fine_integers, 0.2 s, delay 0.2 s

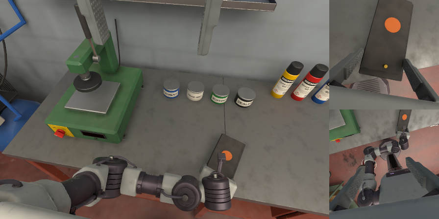R 303 59 1507, 0 0 -100, 0 -100 0, 104. L 383 -147 922, 52 -21 -83, -37 -93 0, 99. Camera 128 12 1605, 61 11 -78, 18 -98 0
30299,5922,150676,31407,7,-30,10400,38259,-14750,92245,28466,-5444,8717,9910

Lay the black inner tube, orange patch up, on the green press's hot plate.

30318,6104,150658,31396,6,-13,10400,41869,-5600,95813,29140,-3490,9001,8800
